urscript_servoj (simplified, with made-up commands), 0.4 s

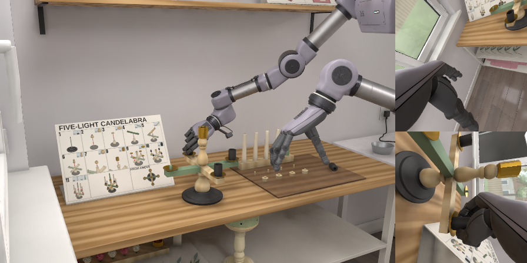R joints 34 8 32 78 -41 -147, 650 -231 147, 72 -7 -70, 18 98 9, 9, tips 10 34 122, 22 62 124, 5 53 122, -12 43 55, -28 40 51. L joints -22 10 132 0 -82 0, 320 325 303, -15 17 -98, -99 4 15, 96, tips 15 12 123, 26 -105 124, 5 -106 125, -16 -106 122, -40 -102 103. Torso joints 791. Base. Camera 509 1230 618, 7 -96 -26, -100 -7 0
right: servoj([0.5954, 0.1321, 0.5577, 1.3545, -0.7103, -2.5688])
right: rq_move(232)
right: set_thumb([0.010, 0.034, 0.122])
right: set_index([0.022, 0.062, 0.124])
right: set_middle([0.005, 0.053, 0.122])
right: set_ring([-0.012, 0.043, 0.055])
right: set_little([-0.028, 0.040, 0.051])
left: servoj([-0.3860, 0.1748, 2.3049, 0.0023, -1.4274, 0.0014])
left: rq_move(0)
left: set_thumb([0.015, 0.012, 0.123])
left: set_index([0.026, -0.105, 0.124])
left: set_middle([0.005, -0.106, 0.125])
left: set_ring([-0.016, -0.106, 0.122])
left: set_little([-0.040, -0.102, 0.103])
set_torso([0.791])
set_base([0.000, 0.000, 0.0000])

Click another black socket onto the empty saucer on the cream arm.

right: servoj([0.5547, 0.1212, 0.6461, 1.2630, -0.7093, -2.4695])
right: rq_move(255)
right: set_thumb([0.019, 0.065, 0.108])
right: set_index([0.020, 0.041, 0.117])
right: set_middle([0.005, 0.045, 0.117])
right: set_ring([-0.012, 0.042, 0.056])
right: set_little([-0.028, 0.040, 0.050])
left: servoj([-0.3885, 0.1796, 2.3106, 0.0048, -1.4316, 0.0047])
set_torso([0.790])
set_base([0.000, 0.000, -0.0001])
